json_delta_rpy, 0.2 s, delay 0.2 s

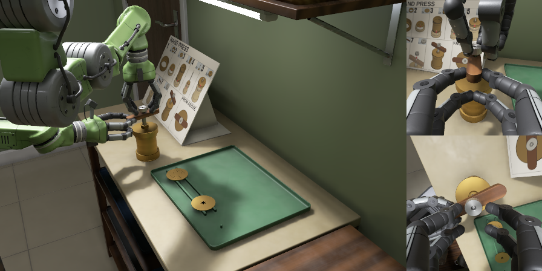R 478 25 179, 0 0 -100, 80 -60 0, 32, tips 18 -24 147, 18 24 147, -18 24 146, -18 -23 147. L 438 50 131, 96 -19 -20, -19 -98 0, 16, tips 18 15 146, 18 -16 146, -18 -6 142, -18 5 142. Base. Camera -255 -856 683, 66 58 -47, 65 -76 -3

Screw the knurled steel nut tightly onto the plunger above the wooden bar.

{"right": {"position": {"x": -0.4, "y": 0.5, "z": 0.2}, "rotation": {"roll": 0.1, "pitch": 0.2, "yaw": 0.2}}, "left": {"grip": 0.01}}
